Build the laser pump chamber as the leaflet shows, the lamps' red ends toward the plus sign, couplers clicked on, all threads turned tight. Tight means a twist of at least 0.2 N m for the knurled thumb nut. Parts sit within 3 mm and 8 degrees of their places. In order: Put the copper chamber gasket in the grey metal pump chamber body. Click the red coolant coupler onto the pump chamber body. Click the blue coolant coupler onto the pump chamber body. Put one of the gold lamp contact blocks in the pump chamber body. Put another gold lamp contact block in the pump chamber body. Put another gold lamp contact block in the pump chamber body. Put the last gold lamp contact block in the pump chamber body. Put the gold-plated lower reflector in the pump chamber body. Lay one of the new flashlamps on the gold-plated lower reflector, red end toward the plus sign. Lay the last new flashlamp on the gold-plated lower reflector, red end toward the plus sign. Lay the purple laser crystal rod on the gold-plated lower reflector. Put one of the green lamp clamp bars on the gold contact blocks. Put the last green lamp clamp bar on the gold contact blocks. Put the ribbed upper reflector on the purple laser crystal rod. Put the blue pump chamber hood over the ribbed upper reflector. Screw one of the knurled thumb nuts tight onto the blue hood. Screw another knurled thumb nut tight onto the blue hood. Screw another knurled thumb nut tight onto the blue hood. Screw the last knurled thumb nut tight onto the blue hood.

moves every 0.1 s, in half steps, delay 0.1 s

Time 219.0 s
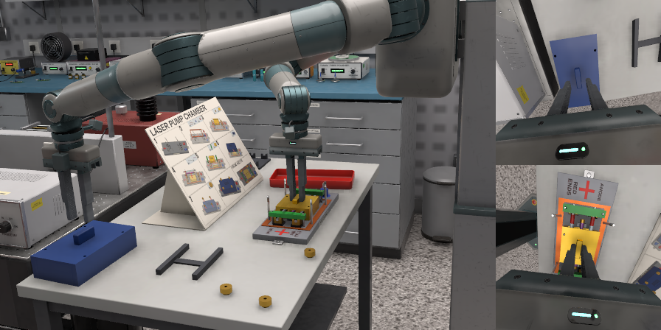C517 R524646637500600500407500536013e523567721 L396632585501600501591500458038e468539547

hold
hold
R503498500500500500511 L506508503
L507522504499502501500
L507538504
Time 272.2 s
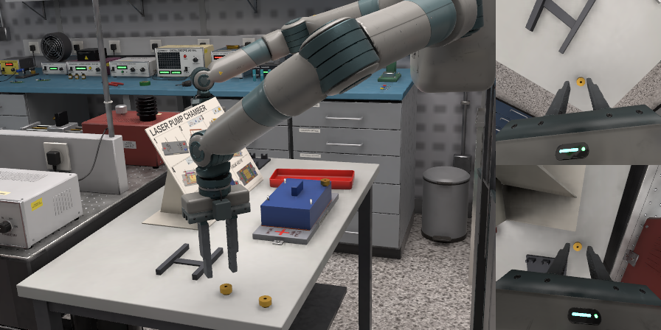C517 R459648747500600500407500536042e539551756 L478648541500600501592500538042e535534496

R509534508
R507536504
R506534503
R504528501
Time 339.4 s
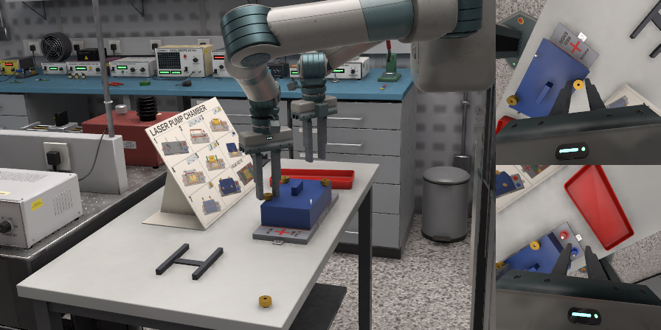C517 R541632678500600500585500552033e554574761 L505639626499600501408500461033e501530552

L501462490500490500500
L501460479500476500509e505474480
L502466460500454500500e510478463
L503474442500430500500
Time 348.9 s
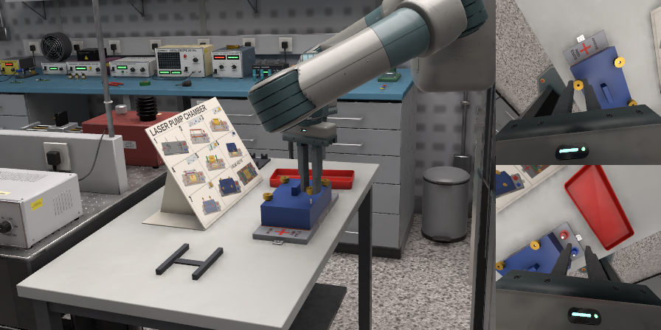C517 R541632678500600500585500552033e554573761 L532634616500600500422500563023e513558534

L500512500
L501512501
L501514501
L503514500
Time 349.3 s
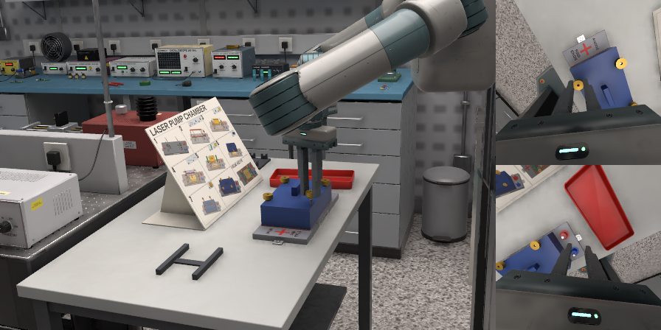C517 R541632678500600500585500552033e554573761 L531636616500600499422500563023e514560534

L503514500
L503514500
L503514500
L501514499
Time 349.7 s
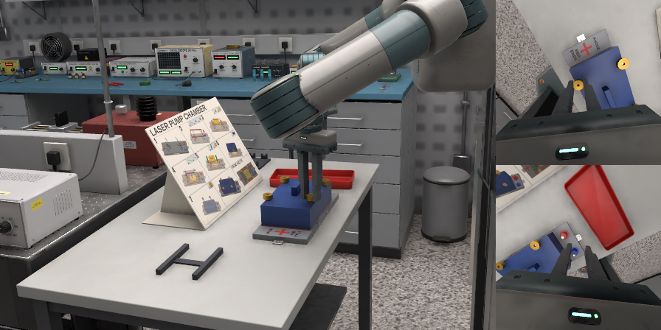C517 R541632678500600500585500552033e554574761 L532638616500600500422500563023e514561534

L501510499
L503498500
hold
hold
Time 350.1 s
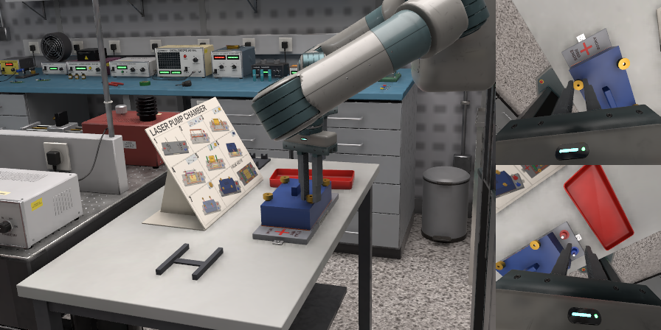C517 R541632678500600500585500552033e554573761 L532639616500600500422500563023e515562534

hold
hold
hold
L503498500500508500500
L501500501500548500500
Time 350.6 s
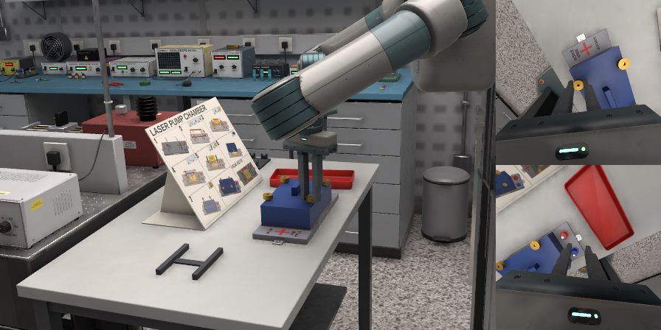C517 R541632678500600500585500552033e554574761 L532639616500600500422500563023e514562534

L501500501501594499500e483464506
L501500501501630499500
L501500501501646499500e475446515
L501502501500652500500
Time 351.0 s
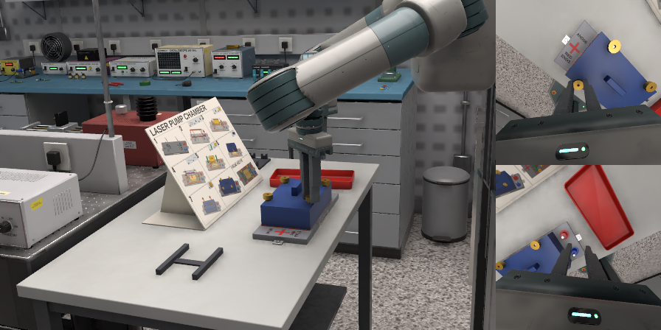C517 R541632677500600500585500552033e554573761 L532639616500600500461500592023e512558535

L501502501500654500504e474444522
L501502501500654500500
L501502501500654500500e475442526
L501502501500656500500
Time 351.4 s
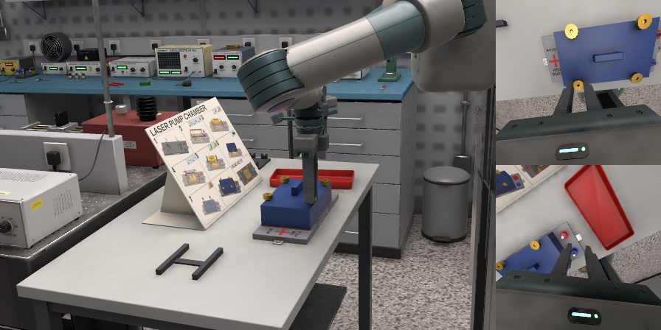C517 R541632677500600500585500552033e554574761 L532639616500600500543500590023e508549538

L503502503500656500500e475438532
L503502503500656500500
L503502503500656500500e477436539
L503502503500656500500
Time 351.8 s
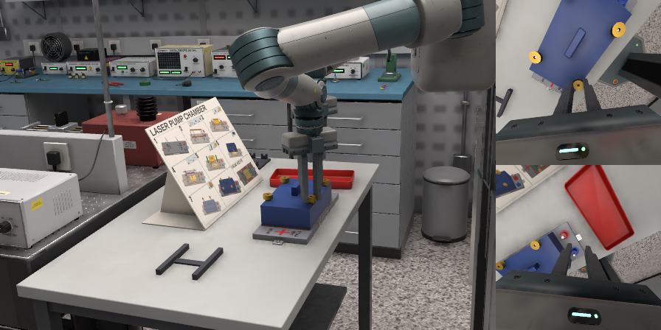C517 R541632677500600500585500552033e554573761 L532639616500600500596500527023e505540542

L503502503500656500500e480434547
L504502501500654500500
L504502501500654500500e482432554
L504502501500656500500
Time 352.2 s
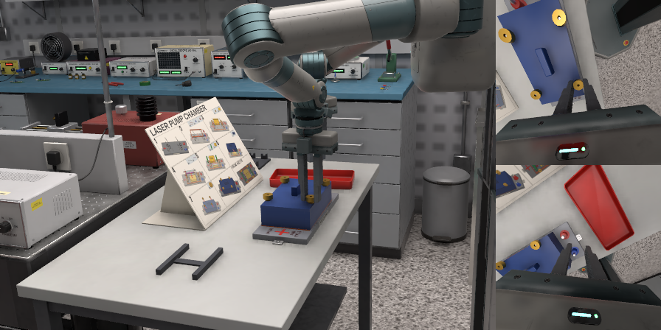C517 R541632677500600500585500552033e553573761 L532639616500600500583500445023e502529549

L504502501500656500500e486426567
L504502501500656500500
L504502501500656500500e492426581
L503502500500656500500
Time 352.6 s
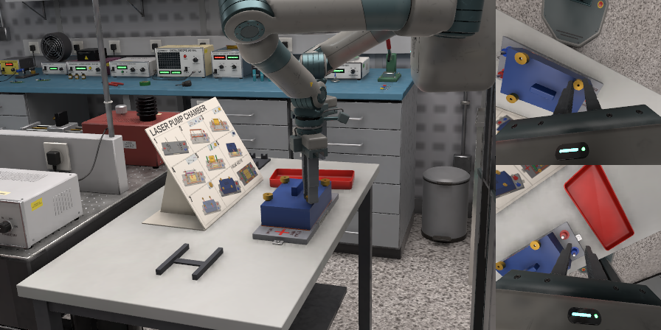C517 R541632678500600500585500552033e554574761 L532639616500600500513500401023e499518559

L503502500500656500500e499440576
L503502500500656500500e500460552
L503502500500656500500e501482531
L503502500500654500500e500496514
